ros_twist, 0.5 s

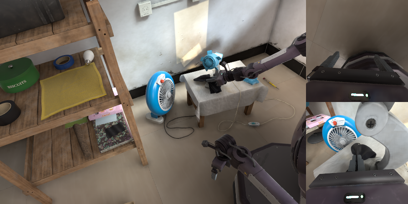R 672 -353 351, 86 14 -50, 16 -99 0, 4. L 322 134 309, 0 0 -100, 0 -100 0, 110. Base. Camera 171 619 1285, 52 -47 -71, -75 -65 -13

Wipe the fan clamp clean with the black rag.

right_twist: {linear: {x: -0.082, y: -0.026, z: 0.003}, angular: {x: 0.00, y: 0.00, z: 0.00}}
right_gripper: {position: 0.001}
left_twist: {linear: {x: 0.000, y: 0.000, z: 0.000}, angular: {x: 0.00, y: 0.00, z: 0.00}}
left_gripper: {position: 0.110}
cmd_vel: {linear: {x: 0.000, y: 0.000}, angular: {z: 0.000}}
